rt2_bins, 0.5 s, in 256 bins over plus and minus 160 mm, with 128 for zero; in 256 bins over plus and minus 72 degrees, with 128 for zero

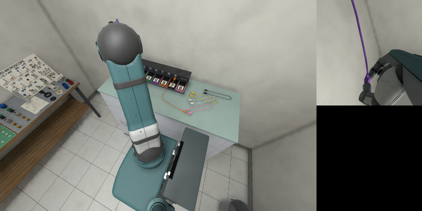R 479 -485 519, 4 -85 53, 100 5 1, 4, tips 18 33 106, 19 60 108, 7 45 62. Base. Head -66 55. Camera -30 107 784, 23 -52 -82, -91 -41 0

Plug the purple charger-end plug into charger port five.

0 220 125 128 128 128 139 255 128 128 128 128 128 128 128 128 128 128 128 128 128 128
